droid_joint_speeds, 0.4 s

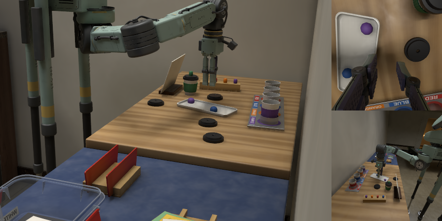R joints 49 96 -75 119 102 -99 -99, 630 78 89, 1 0 -100, 17 99 1, 31. Torso joints 598. Base. Camera 917 -1405 445, -28 91 -30, 95 30 3

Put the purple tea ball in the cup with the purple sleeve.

[0.37, -0.13, -0.06, 0.52, -0.06, 0.07, -0.05, 0.74, 0.003, 0.000, 0.000, 0.000]
